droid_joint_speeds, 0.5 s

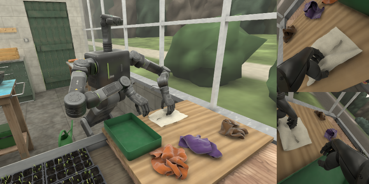R joints 70 38 -85 134 -146 82 -106, 364 -43 891, 2 5 -100, 93 37 3, 22, tips 15 28 124, 21 66 125, 4 66 125, -12 65 122, -28 68 109. L joints 37 56 -56 126 43 -79 46, 356 208 799, -25 7 -97, -93 24 26, 44, tips 14 -18 124, 21 -78 125, 4 -75 125, -13 -72 122, -28 -74 109. Torso joints 282. Base. Camera 983 -700 1379, -66 66 -36, 72 69 -4

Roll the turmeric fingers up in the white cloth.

[-0.08, -0.13, 0.00, 0.03, -0.16, 0.16, 0.19, 0.77, 0.000, 0.000, 0.000, 0.000, 0.000, 0.000, 0.000, 0.000, 0.000, 0.000, 0.000, 0.000, 0.000, 0.000, 0.000, 0.20, -0.17, -0.01, -0.23, 0.33, -0.31, -0.13, 0.76, 0.000, 0.000, 0.000, 0.000, 0.000, 0.000, -0.001, 0.002, -0.002, 0.000, 0.005, 0.000, 0.000, 0.003, 0.000, 0.000, 0.000, 0.000, 0.000]
